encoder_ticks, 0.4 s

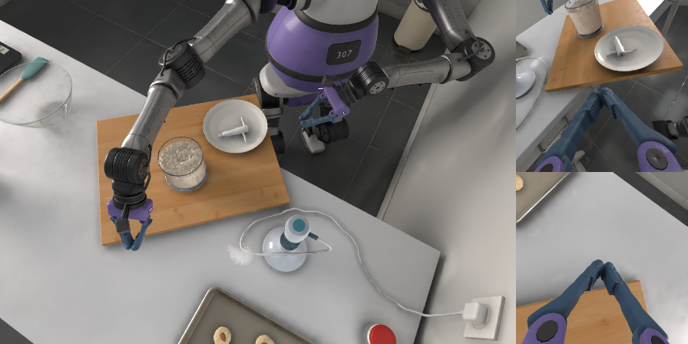R joints 70 57 -45 37 -118 60 -3, 630 -734 938, 55 -24 -80, -40 -92 1, 0. L joints 78 5 -87 97 -108 38 8, 399 -220 954, 6 -82 -57, -100 -7 0, 0. Torso joints 190. Camera 861 -524 1694, -41 16 -90, 26 96 5
2841,2693,1540,2470,706,2736,2017,0,2938,2109,1055,3152,817,2484,2140,0,190

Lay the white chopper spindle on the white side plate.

2789,2679,1550,2437,746,2686,1969,0,2938,2109,1055,3152,817,2484,2140,0,190
